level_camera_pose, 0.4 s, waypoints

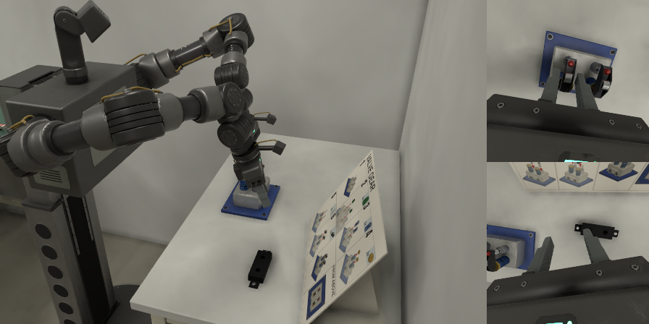R 54 648 943, 34 94 2, 6 0 -100, 50. L 34 701 1212, 23 97 -7, -29 0 -96, 26. Base. Camera 830, 0 50 87, 100 0 0
R513662486534594502506500400050 L508675553523597493471500404026 B500500500

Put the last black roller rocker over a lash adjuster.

L509674553
